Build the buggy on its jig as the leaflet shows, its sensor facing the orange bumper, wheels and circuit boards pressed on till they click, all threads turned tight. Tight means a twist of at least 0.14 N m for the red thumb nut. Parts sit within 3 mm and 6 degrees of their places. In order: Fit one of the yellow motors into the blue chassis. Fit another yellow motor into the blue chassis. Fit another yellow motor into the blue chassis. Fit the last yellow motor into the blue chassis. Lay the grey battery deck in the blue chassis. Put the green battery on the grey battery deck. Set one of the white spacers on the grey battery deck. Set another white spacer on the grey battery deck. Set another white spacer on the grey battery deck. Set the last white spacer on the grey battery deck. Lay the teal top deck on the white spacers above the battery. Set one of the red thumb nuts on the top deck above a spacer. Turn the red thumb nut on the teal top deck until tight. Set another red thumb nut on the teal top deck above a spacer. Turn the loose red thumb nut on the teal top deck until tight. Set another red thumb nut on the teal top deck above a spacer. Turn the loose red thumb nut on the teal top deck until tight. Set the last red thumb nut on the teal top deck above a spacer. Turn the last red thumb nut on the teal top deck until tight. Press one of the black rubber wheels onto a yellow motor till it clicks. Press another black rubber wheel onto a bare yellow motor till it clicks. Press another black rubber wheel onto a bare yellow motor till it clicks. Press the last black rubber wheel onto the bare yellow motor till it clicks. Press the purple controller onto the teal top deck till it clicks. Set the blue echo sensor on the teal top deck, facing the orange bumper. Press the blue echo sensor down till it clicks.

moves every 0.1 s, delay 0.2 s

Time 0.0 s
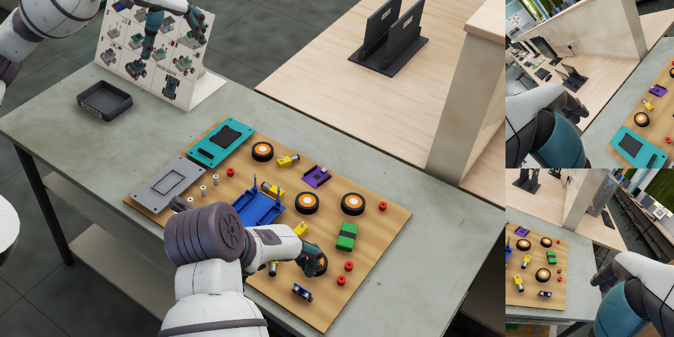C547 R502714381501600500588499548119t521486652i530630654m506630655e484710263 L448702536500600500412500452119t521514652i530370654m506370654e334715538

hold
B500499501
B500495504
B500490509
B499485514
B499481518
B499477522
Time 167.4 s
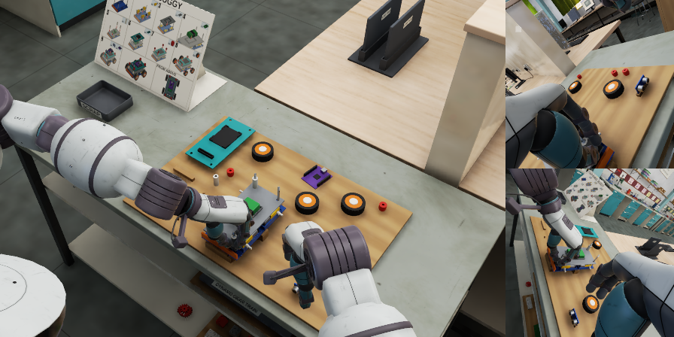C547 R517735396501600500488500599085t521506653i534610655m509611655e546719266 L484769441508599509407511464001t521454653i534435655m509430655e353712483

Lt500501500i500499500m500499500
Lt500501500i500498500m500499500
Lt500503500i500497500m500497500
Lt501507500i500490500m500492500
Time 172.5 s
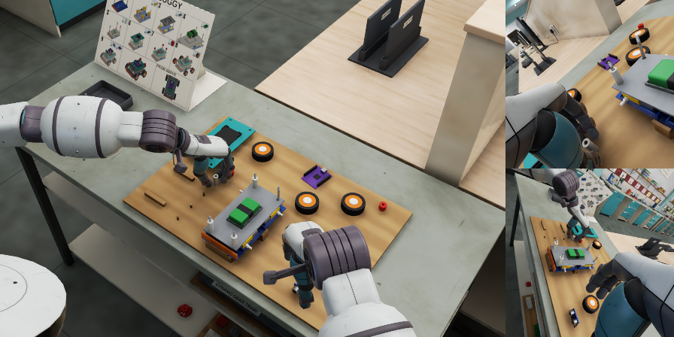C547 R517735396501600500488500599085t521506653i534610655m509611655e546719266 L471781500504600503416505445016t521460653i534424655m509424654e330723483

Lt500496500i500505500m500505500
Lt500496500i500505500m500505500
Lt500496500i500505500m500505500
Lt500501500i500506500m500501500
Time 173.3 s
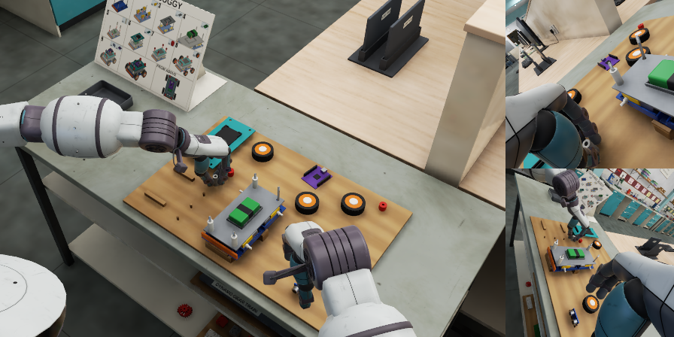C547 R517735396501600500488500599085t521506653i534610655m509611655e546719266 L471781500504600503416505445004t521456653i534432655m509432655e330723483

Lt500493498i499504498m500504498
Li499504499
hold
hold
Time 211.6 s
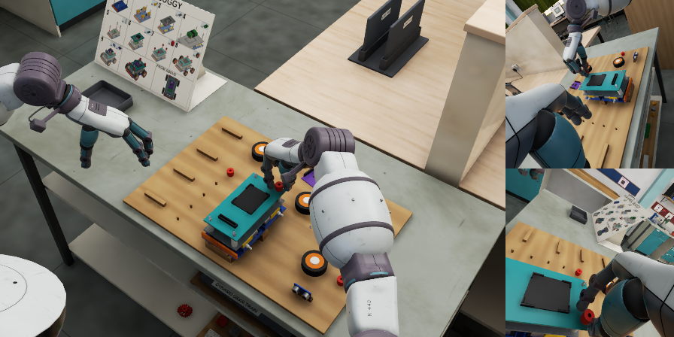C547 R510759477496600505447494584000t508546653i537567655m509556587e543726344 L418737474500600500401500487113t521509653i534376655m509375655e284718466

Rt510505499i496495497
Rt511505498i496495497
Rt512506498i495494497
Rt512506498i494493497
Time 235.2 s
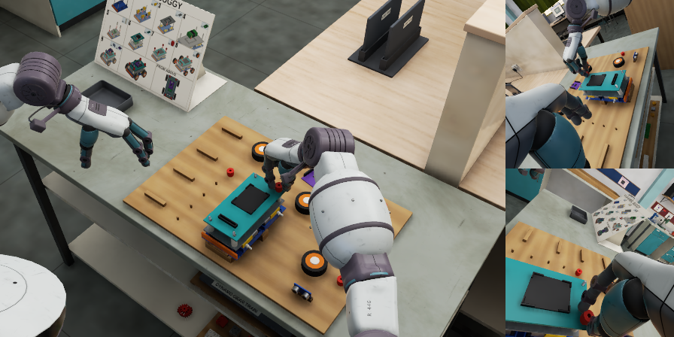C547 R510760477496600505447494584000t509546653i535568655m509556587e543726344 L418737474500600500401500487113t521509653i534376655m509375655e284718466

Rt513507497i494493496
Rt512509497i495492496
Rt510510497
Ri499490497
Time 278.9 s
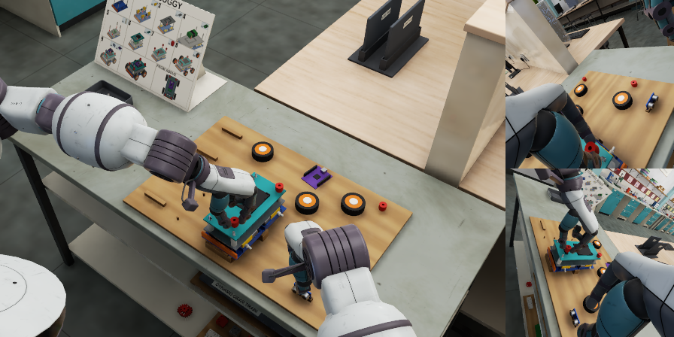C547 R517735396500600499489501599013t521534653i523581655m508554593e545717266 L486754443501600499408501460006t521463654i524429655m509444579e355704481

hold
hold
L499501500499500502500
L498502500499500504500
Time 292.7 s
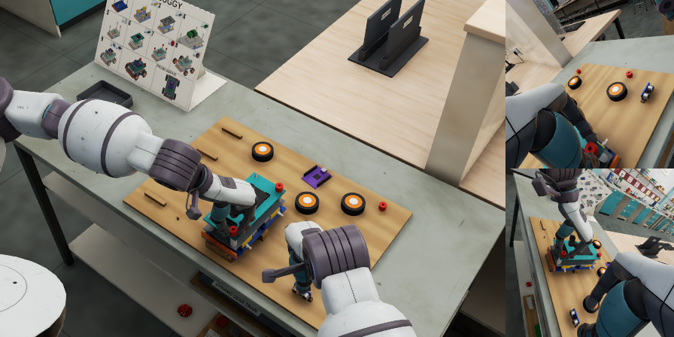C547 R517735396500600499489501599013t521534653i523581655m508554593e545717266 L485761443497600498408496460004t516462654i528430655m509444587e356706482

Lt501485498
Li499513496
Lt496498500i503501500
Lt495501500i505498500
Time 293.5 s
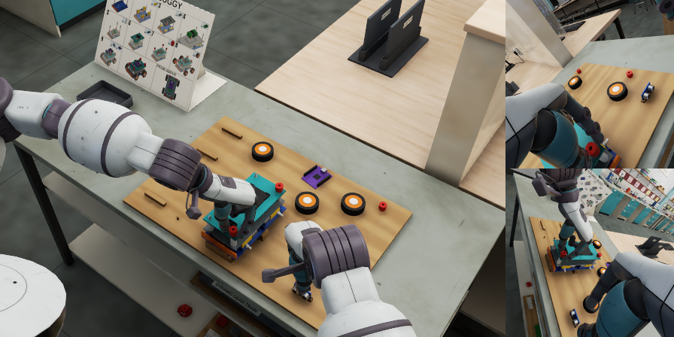C547 R517735396500600499489501599013t521534653i523581655m508554593e545717266 L485761443497600498408496460000t506458654i539433655m509444587e356706482

Lt512504499i489497500
Lt508497499i495504499
Lt503490498i499511498
Lt502487498i502513498
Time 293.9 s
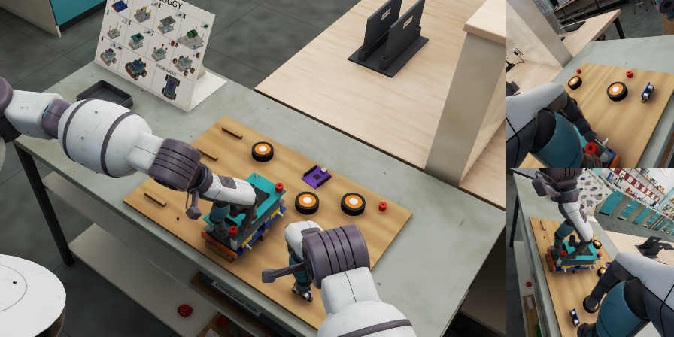C547 R517735396500600499489501599013t521534653i523581655m508554593e545717266 L485761443497600498408496460011t521466654i525425655m509444587e356706482

Lt499488498i502512498
Lt498488498i502512497
Lt497487497i502512496
Lt497487497i504512496
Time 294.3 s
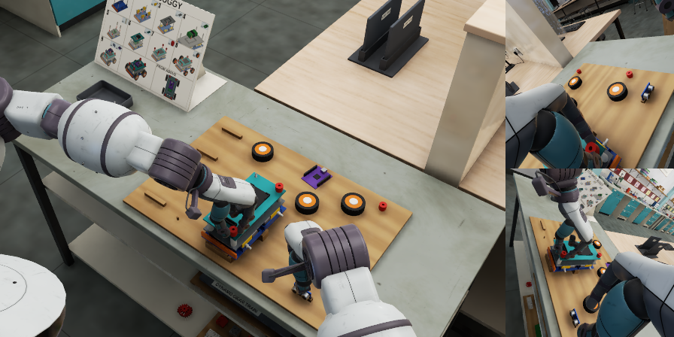C547 R517735396500600499489501599013t521534653i523581655m508554593e545717266 L485760443497600498408497461006t521463654i525429656m509444587e356706482

Lt497486497i505512496
Lt497485498i505513496
Lt498484498i503514496
Lt499484498
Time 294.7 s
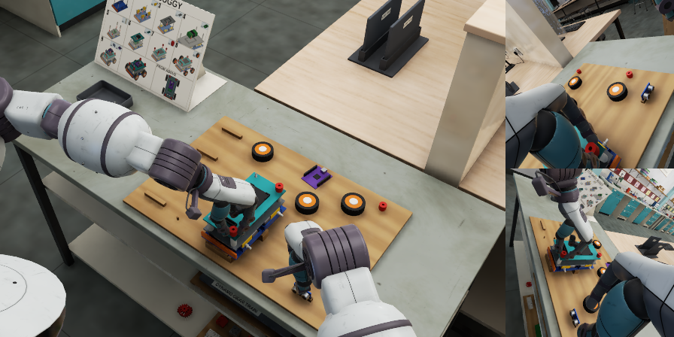C547 R517735396500600499489501599013t521534653i523581655m508554593e545717266 L485760443497600498408497460004t516462654i529430656m509444587e356706482

Lt501484498i499514496
Lt496496499i503502499
Lt495499500i505500500
Lt496501500i504498500
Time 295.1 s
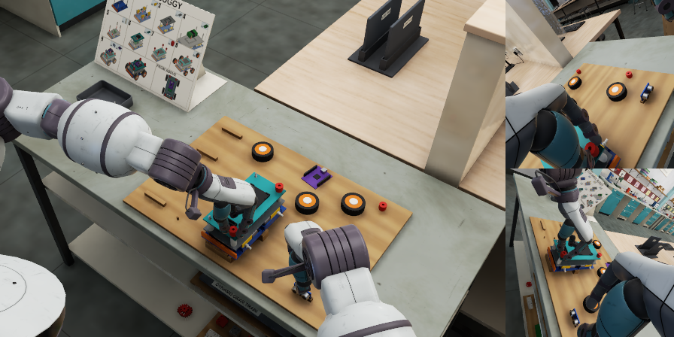C547 R517735396500600499489501599013t521534653i523581655m508554593e545717266 L485760443497600498408496461000t509457654i535435656m509444587e356706482

Lt500504500i500495500
Lt508507500i493492500
Lt514509500i487491500
Lt514507499i487494500
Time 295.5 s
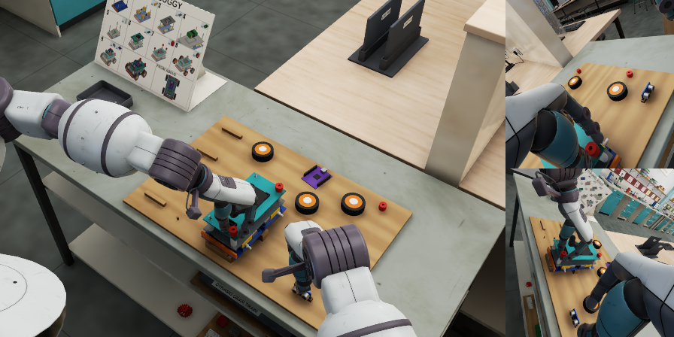C547 R517735396500600499489501599013t521534653i523581655m508554593e545717266 L485761443497600498408496460003t508460654i536430655m509444587e356706482

Lt509501499i492500499
Lt505493498i498508498
Lt502487498i501513498
Lt499487498i502513498
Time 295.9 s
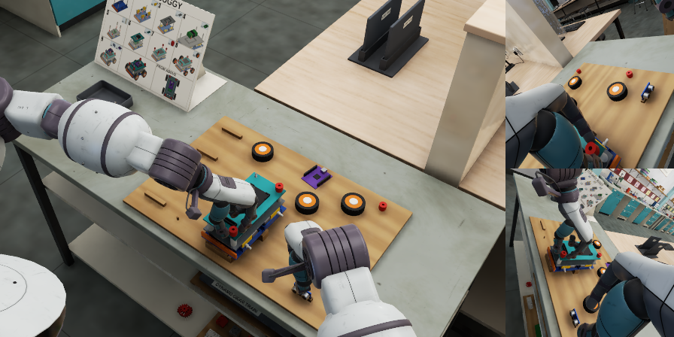C547 R517735396500600499489501599013t521534653i523581655m508554593e545717266 L485761443497600498408496460009t522465653i524427655m509444587e356706482

Li502512497
Lt498488497i503512496
Lt498487497i503512496
Lt498486497i504512496
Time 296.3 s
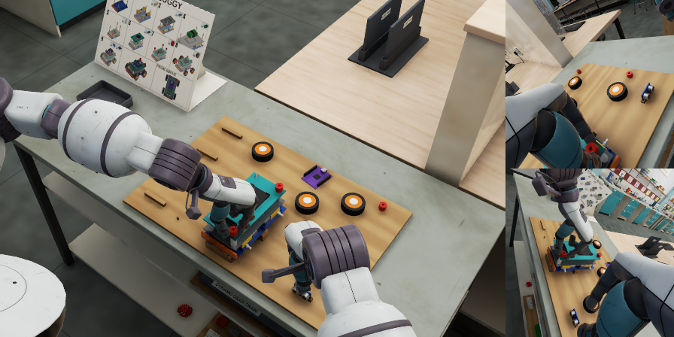C547 R517735396500600499489501599013t521534653i523581655m508554593e545717266 L485760443497600498408497460006t520463654i524429656m509444587e356706482

Lt498485497i504512496
Lt498484498i504513496
Lt500484498i503514496
Li501514497
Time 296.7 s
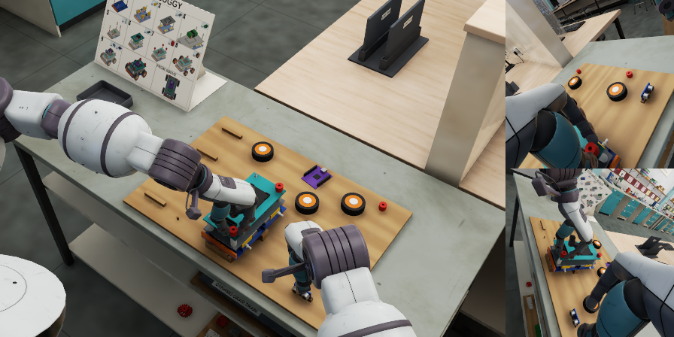C547 R517735396500600499489501599013t521534653i523581655m508554593e545717266 L485760443497600498408497460003t514461654i530431655m509444587e356706482

Lt497496500i503503500
Lt495499500i503500500
Lt494500500i504498500
Lt498502500i502495500
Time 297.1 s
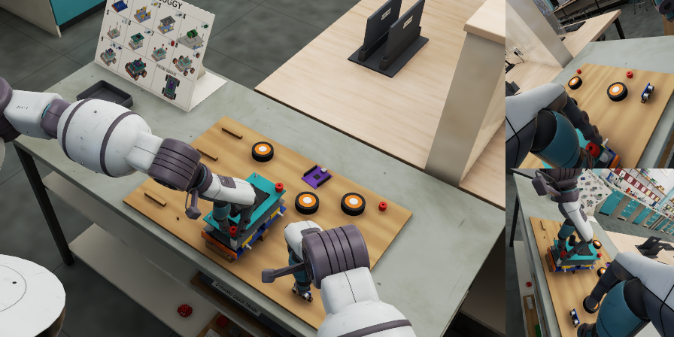C547 R517735396500600499489501599013t521534653i523581655m508554593e545717266 L485760443497600498408497460000t509458654i536435656m509444587e356706482

Lt505506500i497491500
Lt512508500i491488500
Lt515508499i487490499
Lt512503499i491496499
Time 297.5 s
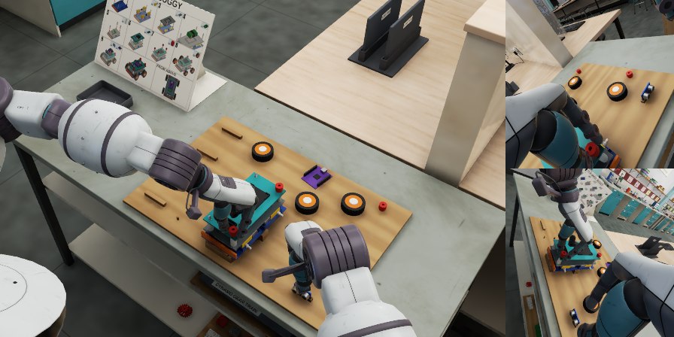C547 R517735396500600499489501599013t521534653i523581655m508554593e545717266 L485761443497600498408496460002t508461654i535432656m509444587e356706482

Lt507496499i496504499
Lt503489498i500511498
Lt501487498i501513498
Lt499488498i502512497
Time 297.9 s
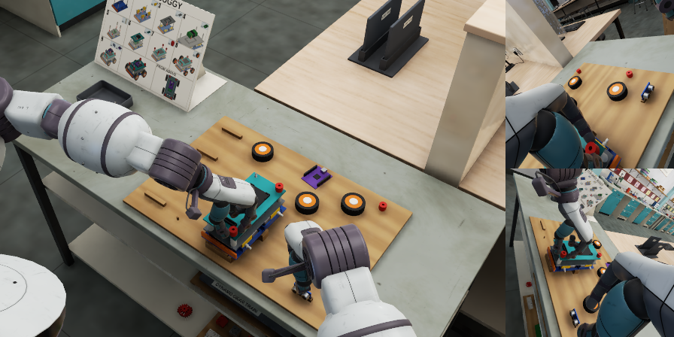C547 R517735396500600499489501599013t521534653i523581655m508554593e545717266 L485761443497600498408496460008t522464653i524427655m509444587e356706482

Lt498488498
Lt497487497i503512496
Lt497486497i504512496
Lt497485497i505513496
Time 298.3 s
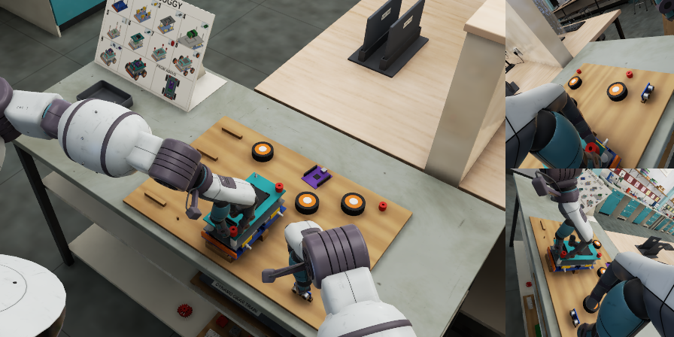C547 R517735396500600499489501599013t521534653i523581655m508554593e545717266 L485760443497600498408497461006t521463654i525429655m509444587e356706482

Lt497484497i504513496
Lt498484498i503514496
Lt499484498i501514496
Li500514496
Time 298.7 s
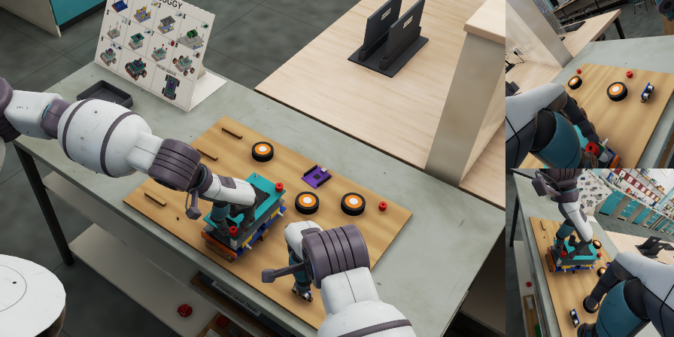C547 R517735396500600499489501599013t521534653i523581655m508554593e545717266 L485760443497600498408496460003t514461654i532431655m509444587e356706482

Lt496496500i503502500
Lt495500500i504499500
Lt496502500i503497500
Lt502505500i499494500
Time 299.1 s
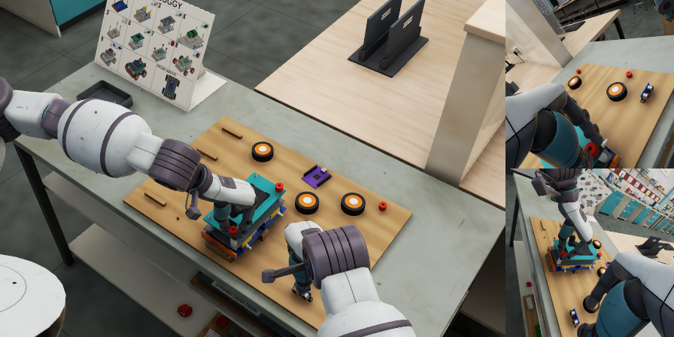C547 R517735396500600499489501599013t521534653i523581655m508554593e545717266 L485760443497600498408496461000t508457654i537435655m509444587e356706482

Lt509508500i492491500
Lt515508500i487491500
Lt514505499i488495500
Lt508499499i493502500
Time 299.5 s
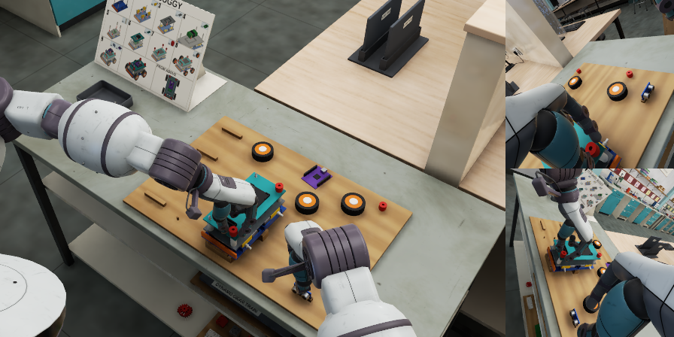C547 R517735396500600499489501599013t521534653i523581655m508554593e545717266 L485761443497600498408496460006t511463654i533428655m509444587e356706482

Lt504492498i499509498
Lt502487498i502514497
Lt499487498i502513497
Lt498488498
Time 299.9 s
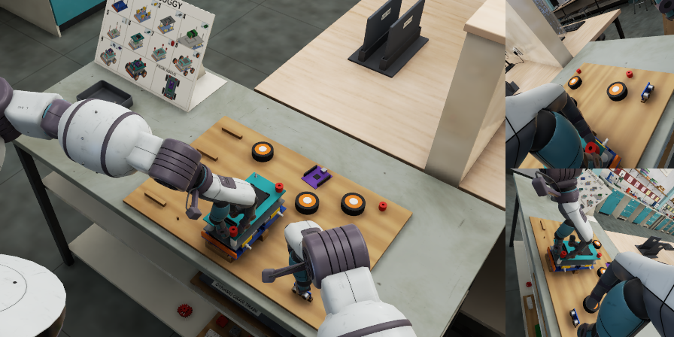C547 R517735396500600499489501599013t521534653i523581655m508554593e545717266 L485761443497600498408496460007t522464653i524428655m509444587e356706482

Lt498488497i502512496
L500501500t498487497i504512496
Lt498486497
Lt498485497i504513496
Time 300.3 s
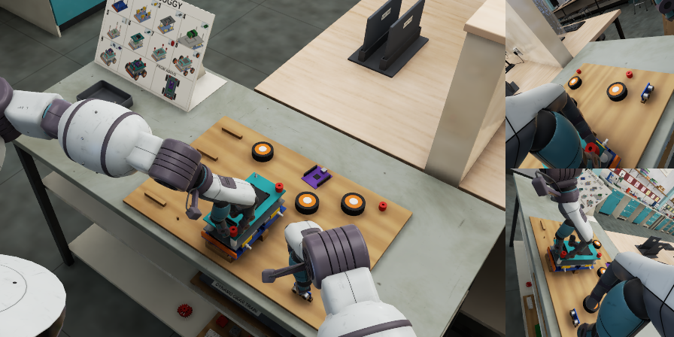C547 R517735396500600499489501599013t521534653i523581655m508554593e545717266 L485760443497600498408497460005t519463654i525429655m509444587e356706482

Lt498484498i503513496
Li502514496
Lt501485498i501514496
Lt497496500i503503500
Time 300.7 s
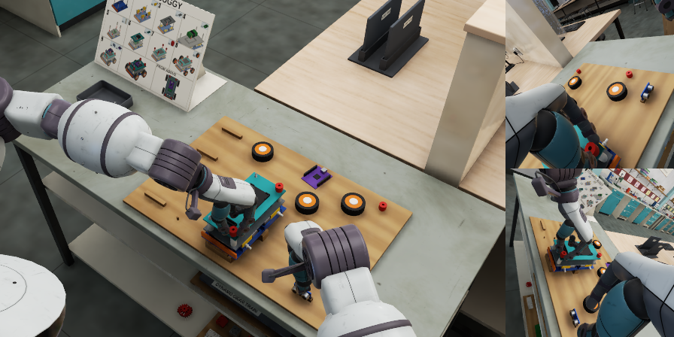C547 R517735396500600499489501599013t521534653i523581655m508554593e545717266 L485760443497600498408496460000t511459654i533433655m509444587e356706482

Lt495499500i504500500
Lt495500500i504498500
Lt499503500i501496500
Lt506507500i495492500
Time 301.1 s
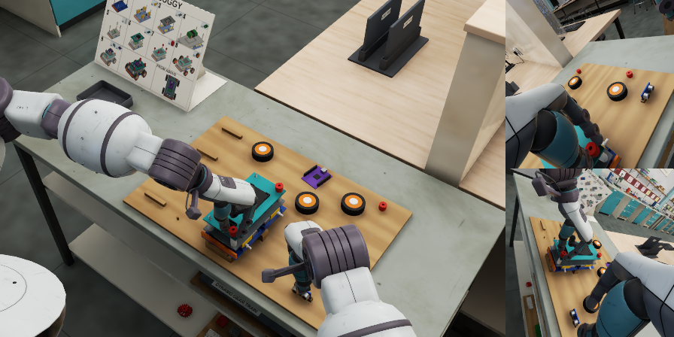C547 R517735396500600499489501599013t521534653i523581655m508554593e545717266 L485761443497600498408496460000t506457654i537435655m509444587e356706482

Lt513509500i488491500
Lt515508500i486493500
Lt511502499i491499500
Lt506494499i497507499
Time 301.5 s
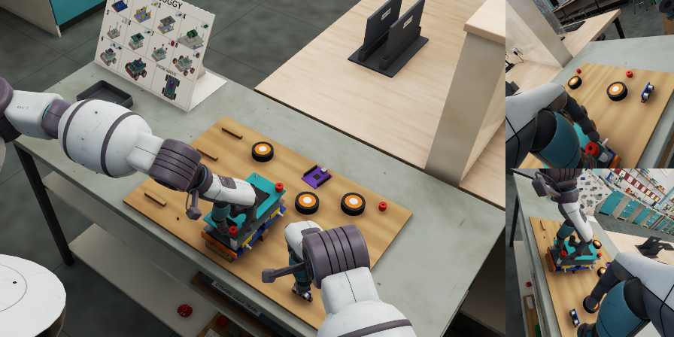C547 R517735396500600499489501599013t521534653i523581655m508554593e545717266 L485761443497600498408496460009t514464654i530426655m509444587e356706482

Lt503488498i501513498
Lt502487498i502513497
Lt499488497
Lt498488497i502512496
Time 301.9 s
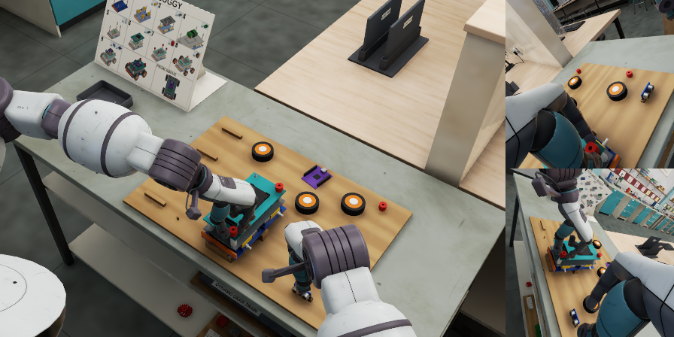C547 R517735396500600499489501599013t521534653i523581655m508554593e545717266 L485761443497600498408496461006t522463654i524429656m509444587e356706482

Lt497487497i503512496
Lt496486497i504513496
Lt496485497i505513496
Lt497484498i504514496
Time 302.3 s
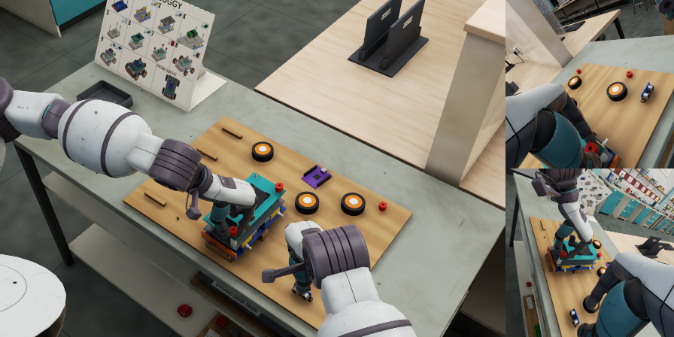C547 R517735396500600499489501599013t521534653i523581655m508554593e545717266 L485761443497600498408497460005t520463654i526429656m509444587e356706482

Lt498484498i503514496
Lt500484498i501514496
Lt502484498i499514496
Lt496498500i503501500
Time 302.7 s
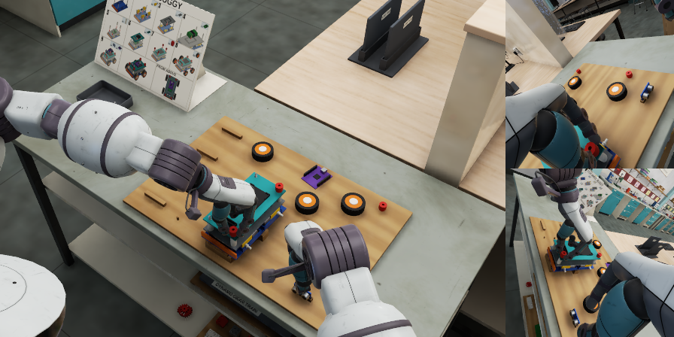C547 R517735396500600499489501599013t521534653i523581655m508554593e545717266 L485760443497600498408496461000t512459654i534433656m509444587e356706482

Lt495500500i505498500
Lt497502500i503496500
Lt503506499i498493499
Lt510509500i490491500
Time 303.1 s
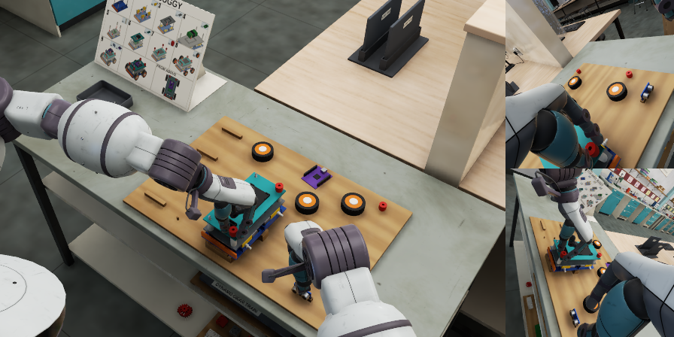C547 R517735396500600499489501599013t521534653i523581655m508554593e545717266 L485761443497600498408496460000t506458654i538434655m509444587e356706482

Lt515509499i486492500
Lt513505499i489497500
Lt508497499i495504499
Lt503490498i499510498
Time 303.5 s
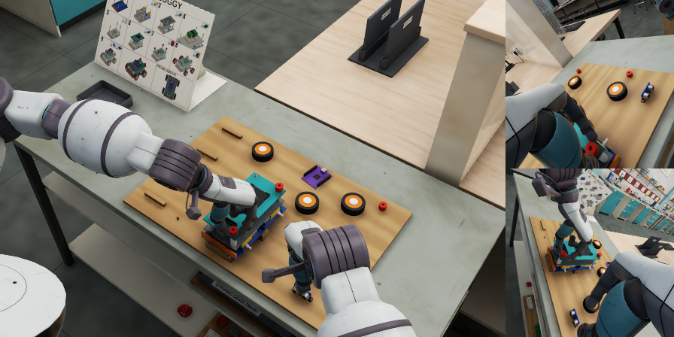C547 R517735396500600499489501599013t521534653i523581655m508554593e545717266 L485761443497600498408496460011t518466654i527425655m509444587e356706482

Lt501486498i501513498
Lt499488498i502512497
Lt498488498
Lt497488497i503512496
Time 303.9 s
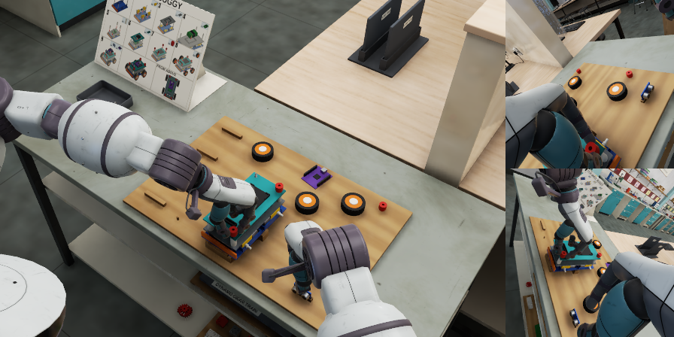C547 R517735396500600499489501599013t521534653i523581655m508554593e545717266 L485761443497600498408497460006t522463654i524429655m509444587e356706482

Lt497487497i504512496
Lt497486497i504512496
Lt497485498i504513497
Lt498484498i503514496
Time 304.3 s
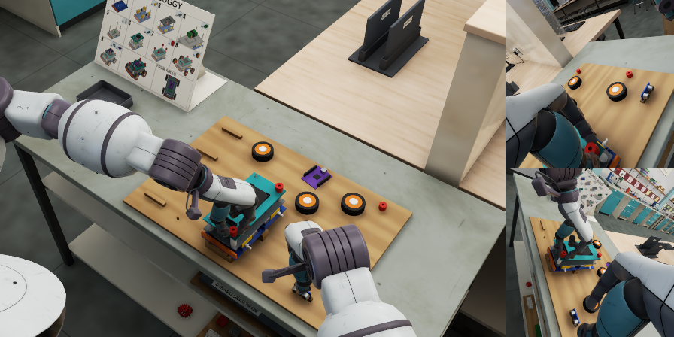C547 R517735396500600499489501599013t521534653i523581655m508554593e545717266 L485761443497600498408496460004t517462654i528430655m509444587e356706482

Lt500484498i502514496
hold
Lt496497500i503502500
Lt495499500i505499500
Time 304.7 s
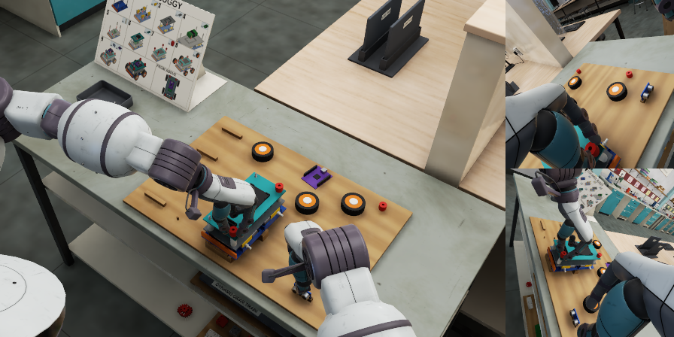C547 R517735396500600499489501599013t521534653i523581655m508554593e545717266 L485760443497600498408496460000t511458654i534434655m509444587e356706482

Lt495501500
Lt500504500i500495500
Lt507508500i493492500
Lt514509500i487491500
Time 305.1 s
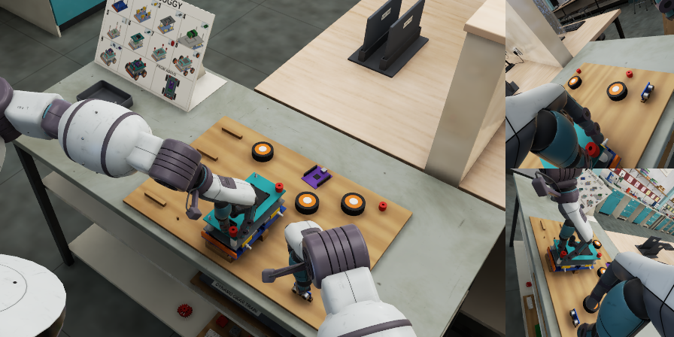C547 R517735396500600499489501599013t521534653i523581655m508554593e545717266 L485761443497600498408496460000t505458654i539433655m509444587e356706482

Lt514507499i487494500
Lt510500499i492500499
Lt505492498i498508498
Lt502487498i501513498
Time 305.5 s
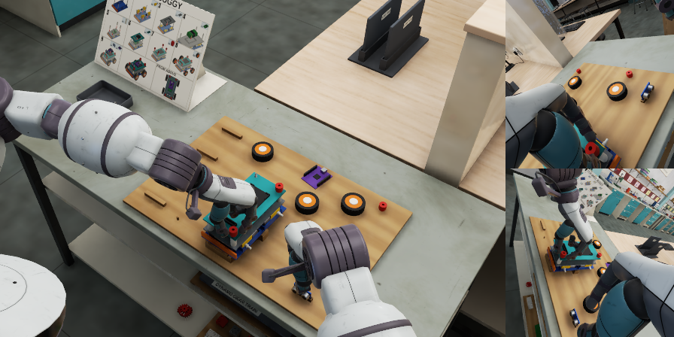C547 R517735396500600499489501599013t521534653i523581655m508554593e545717266 L485761443497600498408496460011t521466654i524425655m509444587e356706482

Lt499487498i502513498
Li502512497
Lt498488497i503512496
Lt498487497i504512496
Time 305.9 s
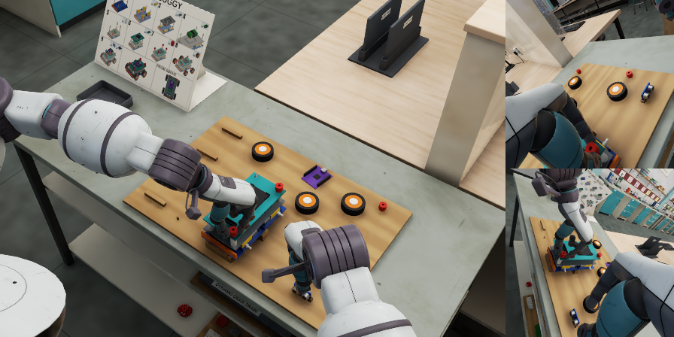C547 R517735396500600499489501599013t521534653i523581655m508554593e545717266 L485760443497600498408497461006t521463654i524429656m509444587e356706482

Lt497486497
Lt497485497i504513496
Lt497484498i503514496
Lt498484498i503514496
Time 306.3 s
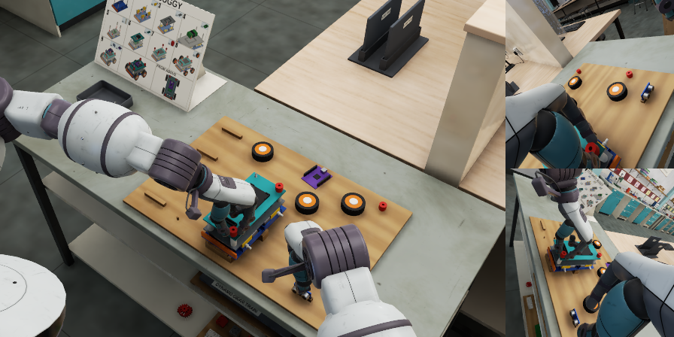C547 R517735396500600499489501599013t521534653i523581655m508554593e545717266 L485761443497600498408497460005t517462654i528430656m509444587e356706482

Lt500484498i501514496
Lt496495499i503504499
Lt495498500i504501500
Lt495500500i505499500
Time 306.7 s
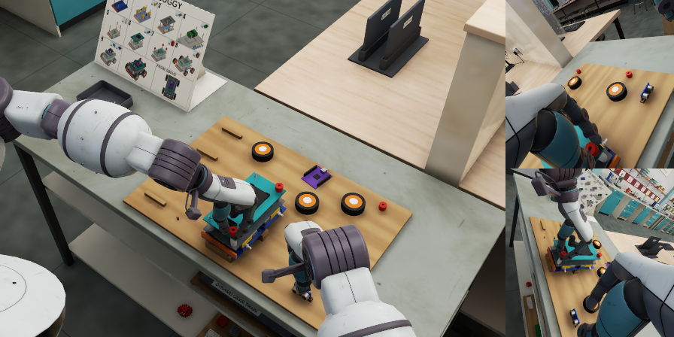C547 R517735396500600499489501599013t521534653i523581655m508554593e545717266 L485760443497600498408496461000t509458654i535434655m509444587e356706482

Lt498502500i502497500
Lt505506500i496493500
Lt512509500i489491500
Lt515508499i486492500
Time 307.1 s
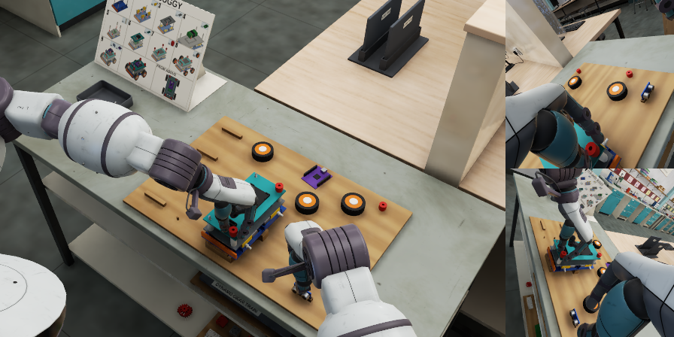C547 R517735396500600499489501599013t521534653i523581655m508554593e545717266 L485761443497600498408496460001t507460654i538432655m509444587e356706482

Lt512503499i490497500
Lt507496499i496505499
Lt503489498i500512498
Lt501486498i501514497
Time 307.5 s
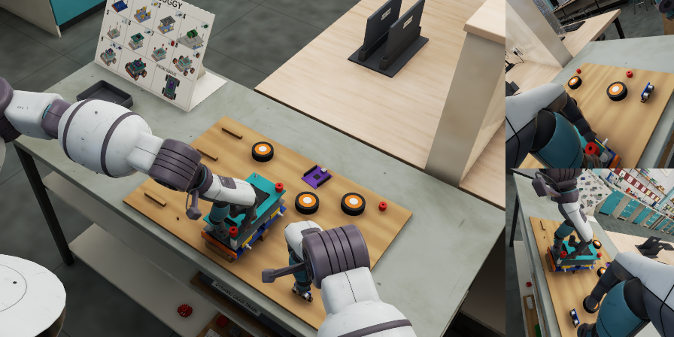C547 R517735396500600499489501599013t521534653i523581655m508554593e545717266 L485761443497600498408496460011t521466654i525425655m509444587e356706482

Lt498488498
Lt497488497i502512496
Lt497487497i503512496
Lt498486497i505513496
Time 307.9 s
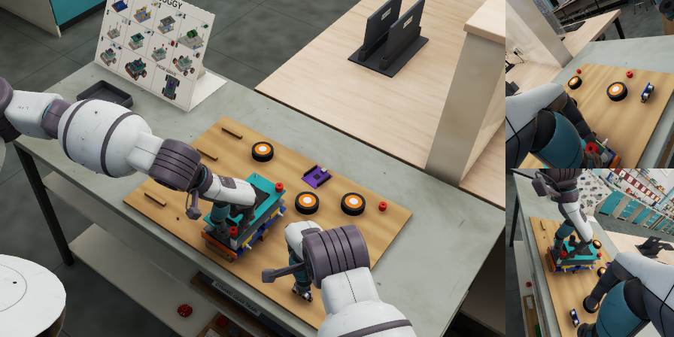C547 R517735396500600499489501599013t521534653i523581655m508554593e545717266 L485761443497600498408497460006t521463654i524429656m509444587e356706482

Lt498485497i505513496
Lt498485498i504513496
Lt499484498i502514496
Li502514496
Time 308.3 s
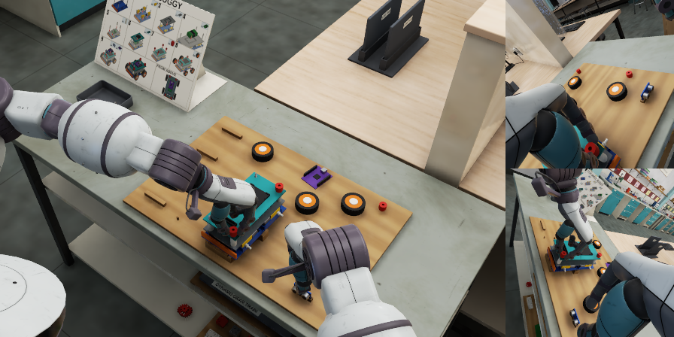C547 R517735396500600499489501599013t521534653i523581655m508554593e545717266 L485761443497600498408496460003t515461654i530431655m509444587e356706482

Lt502485498
Lt496497500i503501500
Lt495500500i504498500
Lt496502500i503497500
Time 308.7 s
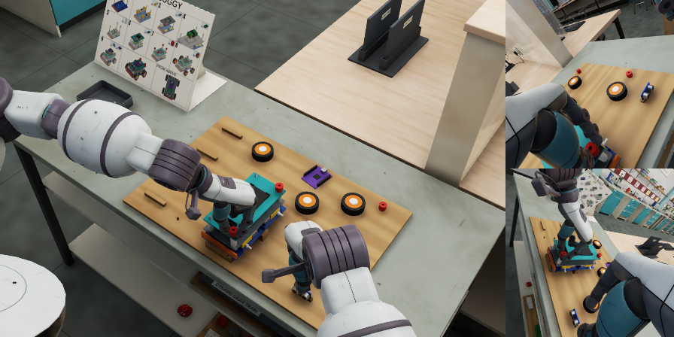C547 R517735396500600499489501599013t521534653i523581655m508554593e545717266 L485761443497600498408496460000t509457654i536435655m509444587e356706482

Lt502506500i499494500
Lt509509500i492492500
Lt515509500i487492500
Lt514505499i488495500
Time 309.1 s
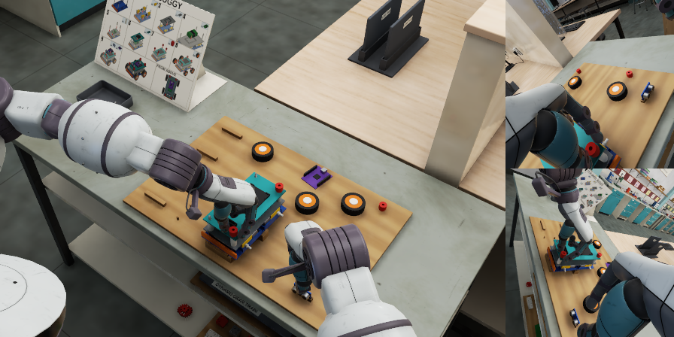C547 R517735396500600499489501599013t521534653i523581655m508554593e545717266 L485761443497600498408496460002t507460654i537431655m509444587e356706482

Lt508499499i493502500
Lt504491498i499509498
Lt501487498i501513497
Lt499487498i502512497
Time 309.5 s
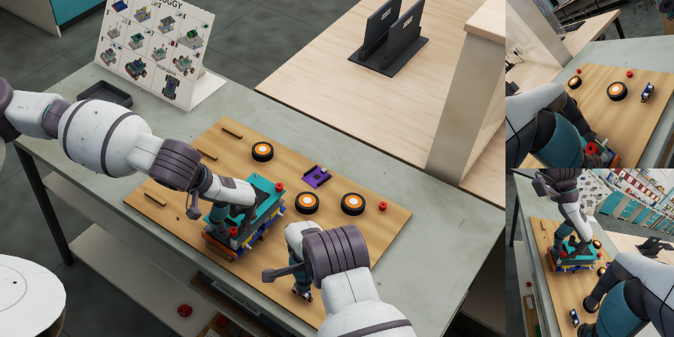C547 R517735396500600499489501599013t521534653i523581655m508554593e545717266 L485761443497600498408496460009t522465653i524426655m509444587e356706482

Lt498488498
Li503512497
Lt497487497i503512496
Lt497486497i504513496
